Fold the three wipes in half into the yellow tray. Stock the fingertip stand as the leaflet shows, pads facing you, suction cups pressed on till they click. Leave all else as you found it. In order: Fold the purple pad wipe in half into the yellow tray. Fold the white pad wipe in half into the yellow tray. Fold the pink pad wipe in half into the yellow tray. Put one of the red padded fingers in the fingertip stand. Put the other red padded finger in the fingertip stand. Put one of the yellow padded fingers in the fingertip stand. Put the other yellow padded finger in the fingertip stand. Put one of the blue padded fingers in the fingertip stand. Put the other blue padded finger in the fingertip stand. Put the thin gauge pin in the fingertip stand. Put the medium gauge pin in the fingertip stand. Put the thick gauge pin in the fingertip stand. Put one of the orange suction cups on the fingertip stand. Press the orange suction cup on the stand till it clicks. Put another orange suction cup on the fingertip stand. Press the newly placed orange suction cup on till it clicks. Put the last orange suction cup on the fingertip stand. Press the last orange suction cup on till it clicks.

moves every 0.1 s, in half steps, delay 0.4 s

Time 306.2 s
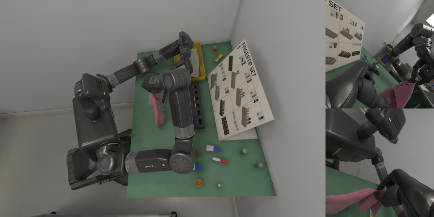C563 R466651347492596526409483536000t515542624i516557625m507545563r490543556l478541551e495662275 L493665374431520430429500570044t515494624i515412626m506457574r490460566l479461560e439689422

hold
hold
hold
hold
hold
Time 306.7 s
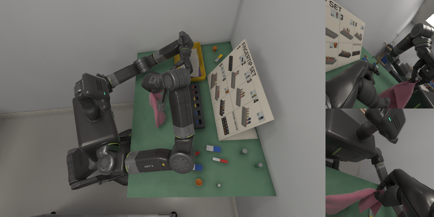C563 R466651348492596526409483536000t515542624i516557625m507545563r490543556l478541551e495662275 L493665374431520430429500570044t515494624i515412626m506457574r490460566l479461560e439689422

hold
hold
hold
L494500494503502501500
L488502488504504502500
L485502483504506502500
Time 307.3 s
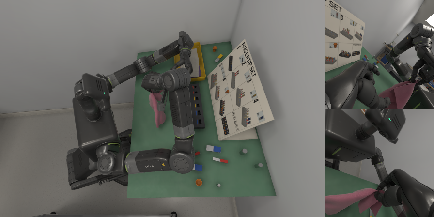C563 R466651348492596526409483536000t515542624i516557625m507545563r490543556l478541551e495662275 L493665374431520430429500570044t515494624i515412626m506457574r490460566l479461560e439689422

L484502481503508505500
L483502480504508507500
L482504478506510506500
L481504476506510506500
L481504476506510506500
L481504476504510507500
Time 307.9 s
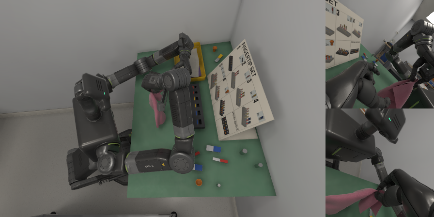C563 R466651348492596526409483536000t515542624i516557625m507545563r490543556l478541551e495662275 L491665372428520433431497573044t515494624i515412626m506457574r490460566l479461560e439689422

L479504477504510507500
L478502478503508505500
L476500479504506502500
L476498484503504501500
L476496487501502502500
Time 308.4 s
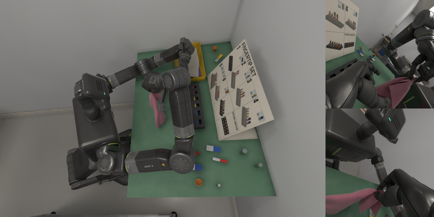C563 R466651347492596526409483536000t515542624i516557625m507545563r490543556l478541551e495662275 L487667367422519440438490578044t515494624i515412626m506457574r490460566l479461560e440691420

L477494488
L476494491
L479494492
L479496492
L481496492
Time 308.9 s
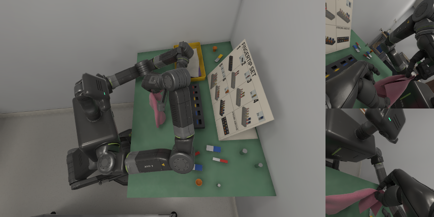C563 R466651347492596526409483536000t515542624i516557625m507545563r490543556l478541551e495662275 L482667362419518445442486580044t515494624i515412626m506457574r490460566l479461560e440693420

L484496493
L487494494
L488496496
L490498499e497498507
L491500501
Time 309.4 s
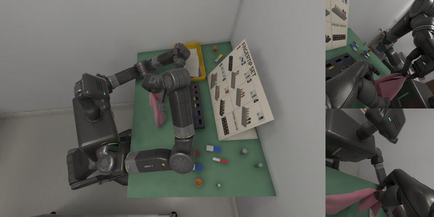C563 R466651348492596526409483536000t515542624i516557625m507545563r490543556l478541551e495662275 L477666360419518445442486580044t515494624i515412626m506457574r490460566l479461560e437696422

hold
hold
hold
hold
hold
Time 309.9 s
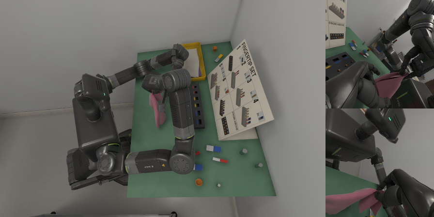C563 R467651347492596526409483537000t515542624i516557625m507545563r490543556l478541551e495662275 L476666359419518445442486580044t515494624i515412626m506457574r490460566l479461560e437696424

hold
hold
hold
hold
hold
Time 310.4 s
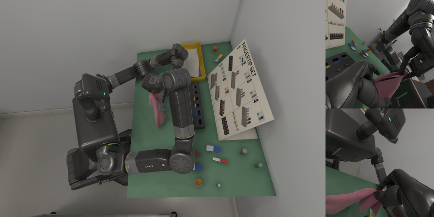C563 R467651347492596526409483536000t515542624i516557625m507545563r490543556l478541551e495662275 L475666359419518445442486580044t515494624i515412626m506457574r490460566l479461560e437696424

hold
hold
hold
hold
hold
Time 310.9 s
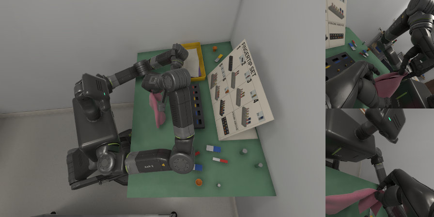C563 R467651347492596526409483536000t515542624i516557625m507545563r490543556l478541551e495662275 L475666359419518445442486580044t515494624i515412626m506457574r490460566l479461560e437696424

hold
Le498488508
Le493472520
Le489456528
Le486452527
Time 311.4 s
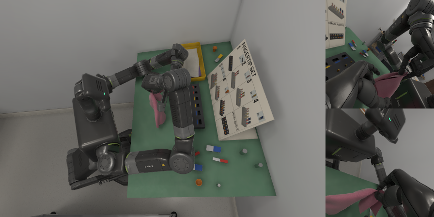C563 R467651347492596526409483536000t515542624i516557625m507545563r490543556l478541551e495662275 L475666359419518445442486580044t515494624i515412626m506457574r490460566l479461560e437696424

Le487452524
Le489452521
Le490452518
Le492454514
hold
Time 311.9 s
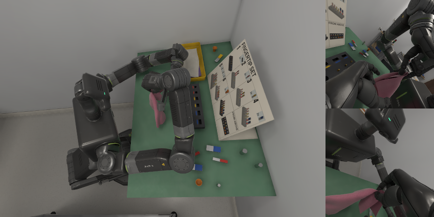C563 R466651348492596526408483536000t515542624i516557625m507545563r490543556l478541551e495661275 L475666359419518445442486581044t515494624i515412626m506457574r490460566l479461560e434690429

hold
hold
Lt500497500i500501500
Lt500495500i500503500
hold
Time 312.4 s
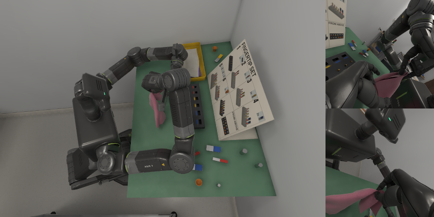C563 R466651348492596526409483537000t515542624i516557625m507545563r490543556l478541551e495662275 L475666359419518445442486581044t515494624i515412626m506457574r490460566l479461560e431679433

Lt500496500i500503500
Lt500496500i500503500
Li500503500
Lt500497500i500504500
Lt500497500i500504500
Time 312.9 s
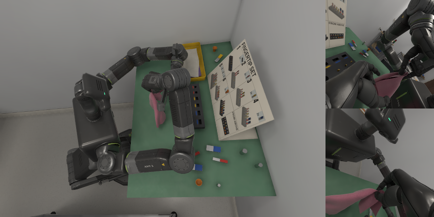C563 R466651348492596526409483536000t515542624i516557625m507545563r490543556l478541551e495662275 L475666359419518445442486581039t515490624i515415626m506457574r490460566l479461560e431679433

Lt500497500i500505500
Lt500496500i500505500
Lt500496500i500506500
Lt500496500i500506500
Lt500496500i500507500
Lt500496500i500507500
Lt500496500i500507500
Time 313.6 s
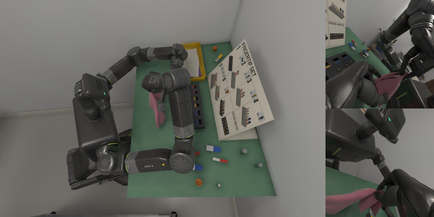C563 R466651348492596526409483536000t515542624i516557625m507545563r490543556l478541551e495662275 L475666359419518445442486581028t515483624i515423626m506457574r490460566l479461560e431679433

Lt500496500i500507500
Lt499496500i500507500
Lt499495500i500507500
Lt500495500i501507500
Lt500495500i501508500
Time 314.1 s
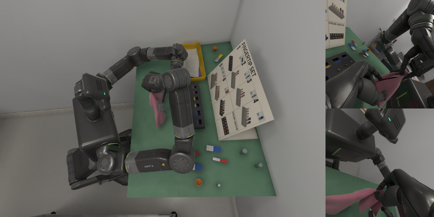C563 R466651348492596526409483536000t515542624i516557625m507545563r490543556l478541551e495662275 L475666359419518445442486581016t516476624i515434626m506457574r490460566l479461560e431679433

Lt500495500i501507499
Lt500495500i501507499
Lt500495500i501506499
Lt500495500
Lt500494500
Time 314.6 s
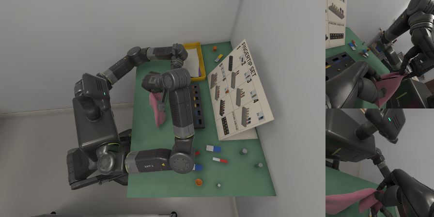C563 R466651348492596526409483536000t515542624i516557625m507545563r490543556l478541551e495662275 L475666359419518445442486581004t515470625i516444626m506457574r490460566l479461560e431679433

Lt500493499
Lt500492499
Lt500495499i500502500
Lt501489497i501508498m500500499r500500499l500500499
Lt502484494i502514494m500500497r500500497l501500497
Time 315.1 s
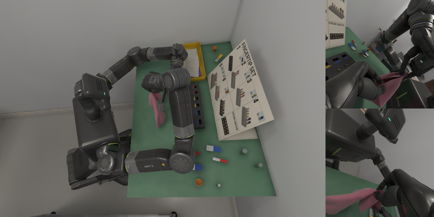C563 R466651348492596526409483536000t515542624i516557625m507545563r490543556l478541551e495662275 L475666359419518445442486581000t515465625i517449625m506457574r490460566l479461560e431679433

Lt502481493i503517493
Lm500500497r500500497l501500497
Lm500500497r500500497
Lm500500497r500500497l500500498
Lm500500497r500500497l500500498
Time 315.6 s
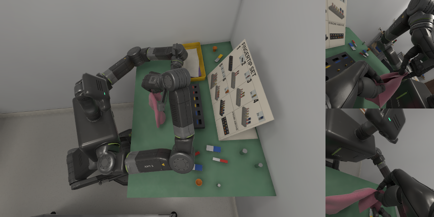C563 R466651348492596526409483536000t515542624i516557625m507545563r490543556l478541551e495662275 L475666359419518445442486581000t514462625i516448626m506457572r490460564l479461558e431679433

Lm500500497r500500497l500499498
Lm500500497r500499497l500499498
Lm500500497l500499498
hold
Lm500499498r500499499l500499499
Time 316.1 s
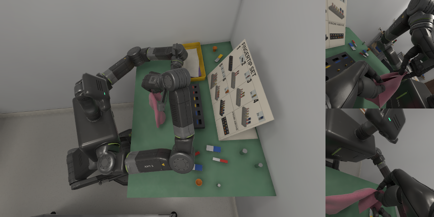C563 R466651348492596526409483536000t515542624i516557625m507545563r490543556l478541551e495662275 L475666359419518445442486581000t514462625i517448626m506457567r490460560l479461554e431679433

hold
Lm500499499r499499499l500499499
Lr499499499
hold
Lr500498499
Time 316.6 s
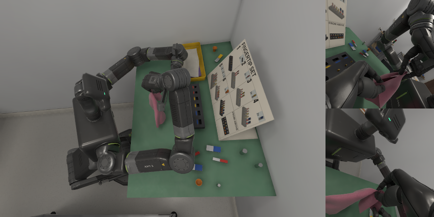C563 R466651348492596526409483536000t515542624i516557625m507545563r490543556l478541551e495662275 L475666359419518445442486581000t514462625i517448626m506456563r490459557l478459552e431679433

hold
hold
hold
hold
hold
hold
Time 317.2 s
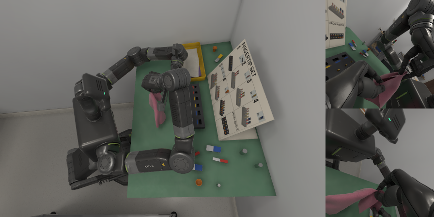C563 R466651348492596526409483536000t515542624i516557625m507545563r490543556l478541551e495662275 L475666359419518445442486581000t514462625i517448626m506455563r490457556l478458551e431679433

hold
hold
hold
hold
hold
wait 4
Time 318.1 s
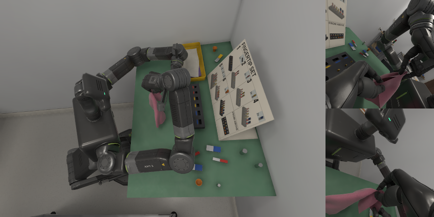C563 R466651348492596526409483536000t515542624i516557625m507545563r490543556l478541551e495662275 L475666359419518445442486581000t514462625i517448626m506455563r490457556l478458551e431679433

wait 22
R499486498 L497488499
R497476499 L497476499e509496492
R497464499 L497464499e512498488
R496464498 L497462499e516506484
R499462498 L499464498e515508482
R497464499 L499466498e517506481
R497468499 L497468499e514502485
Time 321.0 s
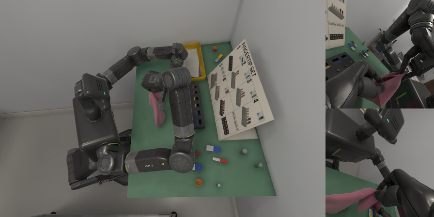C563 R467649348492596526409483537000t515542624i516557625m507545563r490543556l478541551e495660276 L475664359419518445442486580000t514462625i517448626m506455563r490457556l478458551e432679433

R497472499 L497472499e512500486
R497476499 L496474498e512500488
R497476499 L497478499e510500489
R497482499 L497482499e510502489
R497484499 L497484499e509502488
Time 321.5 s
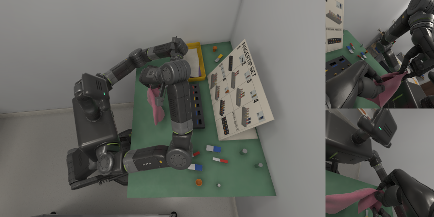C563 R466641347492596526409483536000t515542624i516557625m507545563r490543556l478541551e493654278 L475656359419518445442486580000t514462625i517448626m506455563r490457556l478458551e434680429

hold
hold
hold
R499498498
hold
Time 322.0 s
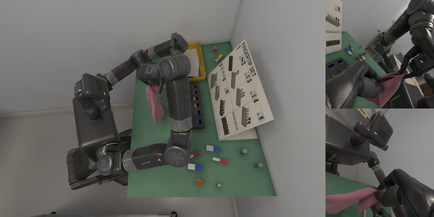C563 R466637348492596526409483537000t515542624i516557625m507545563r490543556l478541551e492651280 L475651359419518445442486580000t514462625i517448626m506455563r490457556l478458551e436680427

hold
hold
Rt500499500i500500499m500500502r500499502l501500501
Rt499482502i499515501m500499505r500497503l501499503
Rt500467501i499528500m500499508r500498505l500499505
Rt500468500i499528500m500500504r500499504l501498507
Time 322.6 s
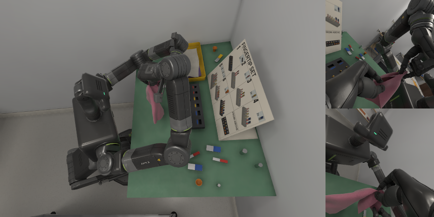C563 R466636347492596526409483537000t515542624i516557625m507545563r490543556l478541551e491651280 L475651359419518445442486580000t514462625i517448626m506455563r490457556l478458551e436680427

Ri500516499m500500506r500500503
Rr500500502
Rr500500502
Rr500500502
Rr500500502
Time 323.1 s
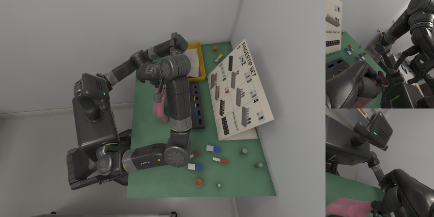C563 R466636347492596526409483537035t515513625i515582626m507544570r490540561l478540556e491651280 L475651359419518445442486580000t514462625i517448626m506455563r490457556l478458551e436680427

Rr500500502
hold
hold
hold
hold
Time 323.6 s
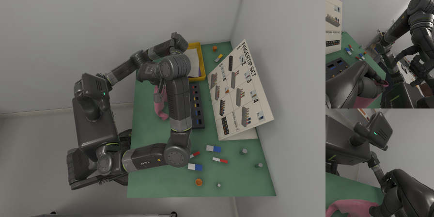C563 R466636347492596526409483537046t515505625i515588625m507544575r490540565l479539559e491651280 L475651359419518445442486580000t514462625i517448626m506455563r490457556l478458551e436680427

R498492489497502499500 L499494498502500496500
R499486479494504501500 L499490498504500495500
R501480467490508503500 L496486498505500492500
R502478461488510503500 L496486498507500491500
R504476456486512504500 L497484499507498489500
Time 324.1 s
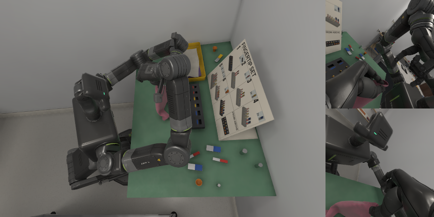C563 R466636347492596526409483537046t515505625i515588625m507544575r490540566l479539559e491651280 L475651359419518445442486580000t514462625i517448626m506455563r490457556l478458551e436680427

R505476453484514505500 L497482499507498489500
R512482453482516506500 L496482498508500486500
R517488455480520510500 L495480496509502483500
R523498461479522512500 L494478494508502481500
R528504465479522512500 L494478494508502481500
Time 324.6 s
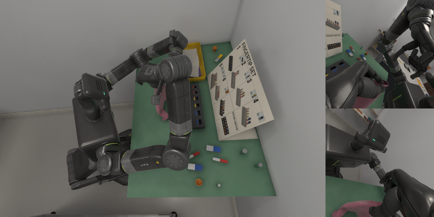C563 R467632340492598518411484544046t515505625i515588625m507544575r490540566l479539559e491647276 L475649359420525445441486580000t514462625i517448626m506455563r490457556l478458551e437676426

R529510471479522512500e500506472 L494478494508504481500
R529514474480522514500 L494480494508506481500
R529514474480524514500 L493480492506506483500
R530514475480524514500 L493480492505504481500
R531514474479524512500 L494480494507504480500
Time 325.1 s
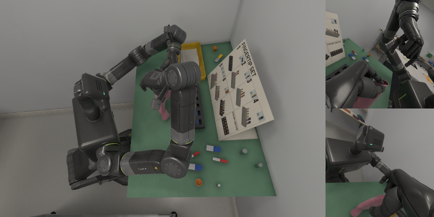C563 R473631328485599503422486561046t515505625i515588625m507544575r490540566l479539559e490647269 L475645358424540448440490579000t514462625i517448626m506455563r490457556l478458551e438669424

R530514475480522514500e498504478 L492480495507504480500
R530514475480522514500e493498469 L491480493508504481500
R530514475480524514500e489490467 L491480493506504483500
R530514475480524514500e491492470 L490478492508504481500e498470489
R529518478481524516500e496502477 L491482493508504481500e498474489
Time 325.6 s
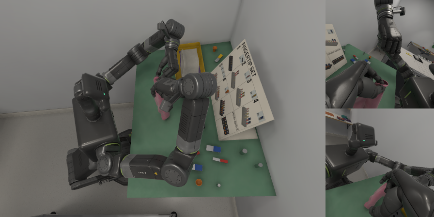C563 R480634323474596492436488576046t515505625i515588625m507544575r490540566l479539559e490649264 L474641357429553453442494581000t514462625i517448626m506455563r490457556l478458551e438664422

R527518486484522516500e501510483 L491478493508504479500e493466492
R524524493487522517500e504518488 L491480493508504479500
R523526500489522521500e504524488 L491480493509502480500
R521526504492522521500e506524487 L491478493511502479500
R519528508495524524500e507528484 L489480493511502479500
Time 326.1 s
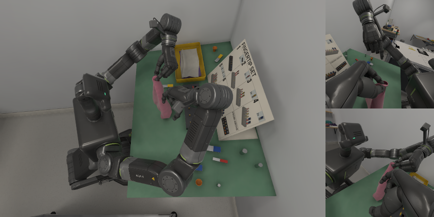C563 R487638316459590484453495588046t515505625i515588625m507544575r490540566l479539559e489648256 L473637356437566459444497583000t514462625i517448626m506455563r490457556l478458551e438657420

R516530511495522524500 L489478493513502478500
R515530514497522525500 L489478493514502480500
R515530517498522524500 L490478492514502480500e487464489
R515530517498524524500 L490480492511502479500e483458494
R515532517498524524500 L489480493511500479500e480462498
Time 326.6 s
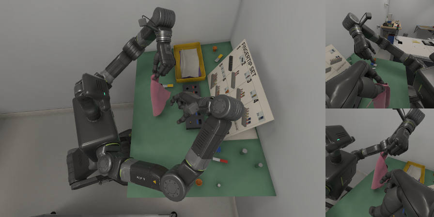C563 R492644316442580486471496596046t515505625i515588625m507544575r490540566l479539559e490653252 L472633354449579467446500584000t514462625i517448626m506455563r490457556l478458551e437650418

R513532518498522524500 L487480494511500479500e485468495
R512530516497522523500e504542488 L489478493511502479500
R511528514499520522500e508550493 L489480493512502481500
R513528513499520522500e506552494 L491482493510502482500
R510526513498518520500e504548495 L492484495511500484500
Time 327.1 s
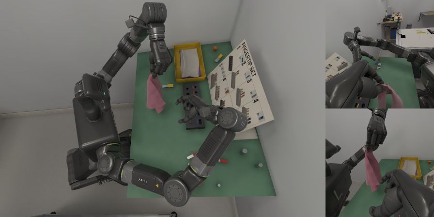C563 R496652320424565497491495599046t515505625i515588625m507544575r490540566l479539559e491661248 L471629352462590477447500585000t514462625i517448626m506455563r490457556l478458551e433641416

R507522512499516517500e502544496 L491486496510500485500
R506518510499514514500e501538497 L489488497508500486500
R506516510499514514500e500530496 L491488496506500487500e487482498
R505514509498512513500e500526496 L493488497506502490500e485480498
R502512508499510510500e499524498 L493490497505502492500e486482497
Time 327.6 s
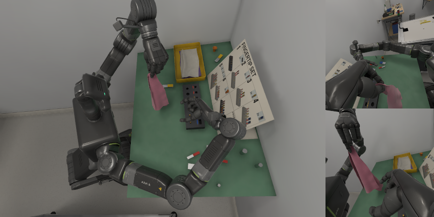C563 R499658324414550509509496600046t515505625i515588625m507544575r490540566l479539559e492672245 L470625351476596486448500585000t514462625i517448626m506455563r490457556l478458551e430635414

R503508505500508507500e500522500 L495492499503500493500
R501506506499506505500e499520503 L495494499503500493500
R499504503
R497500502501500502500
hold
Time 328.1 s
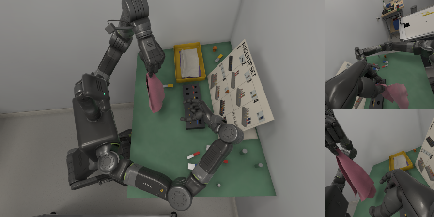C563 R501663326410540518520499598046t515505625i515588625m507544575r490540566l479539559e491679244 L469623350485599492449500586000t514462625i517448626m506455563r490457556l478458551e427630413

R498498501500500500500
hold
hold
hold
hold
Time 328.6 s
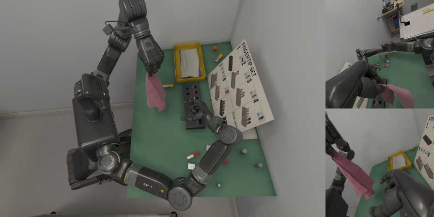C563 R501664327410537521522500598046t515505625i515588625m507544575r490540566l479539559e491682244 L469623350488599493449500586000t514462625i517448626m506455563r490457556l478458551e426629413

hold
hold
hold
hold
hold
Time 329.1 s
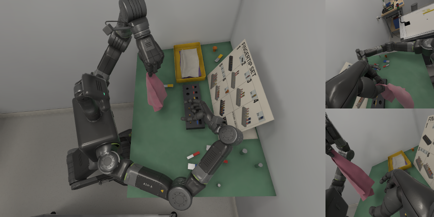C563 R502664327410538521522500598046t515505625i515588625m507544575r490540566l479539559e491682244 L469623350488599493449500586000t514462625i517448626m506455563r490457556l478458551e426629413

R495496503 L495498503
hold
hold
hold
hold
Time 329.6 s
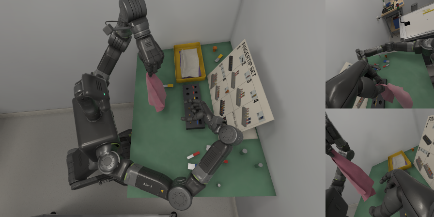C563 R502664327410538521522500598046t515505625i515588625m507544575r490540566l479539559e491682244 L469623350488599493449500586000t514462625i517448626m506455563r490457556l478458551e426629413

hold
hold
hold
hold
hold
